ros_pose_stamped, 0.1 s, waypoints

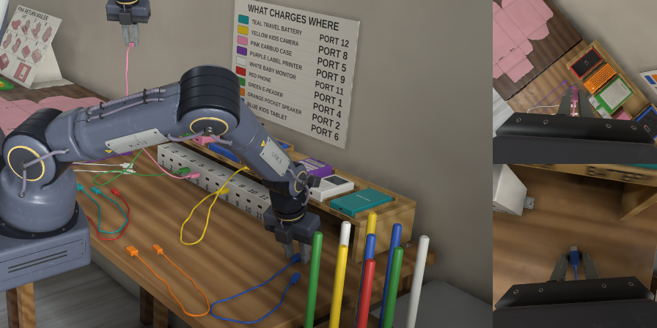R 531 -396 15, 36 10 -93, 26 -97 0, 29. L 581 350 342, 27 26 -93, 70 -71 0, 12. Base. Camera -403 -1260 696, 62 70 -35, 76 -65 5
right_pose: {position: {x: 0.5313, y: -0.3957, z: 0.0151}, orientation: {x: -0.973, y: -0.130, z: -0.190, w: 0.025}}
right_gripper: {position: 0.0286}
left_pose: {position: {x: 0.5805, y: 0.3502, z: 0.3419}, orientation: {x: -0.908, y: -0.371, z: -0.178, w: 0.072}}
left_gripper: {position: 0.0125}
base: {forward: 0.0000, left: 0.0000, turn_left: 0.000}

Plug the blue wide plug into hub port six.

right_pose: {position: {x: 0.5314, y: -0.3956, z: 0.0155}, orientation: {x: -0.973, y: -0.130, z: -0.190, w: 0.025}}
right_gripper: {position: 0.0000}
left_pose: {position: {x: 0.5805, y: 0.3505, z: 0.3420}, orientation: {x: -0.911, y: -0.365, z: -0.181, w: 0.071}}
left_gripper: {position: 0.0000}
base: {forward: -0.0001, left: 0.0000, turn_left: 0.000}
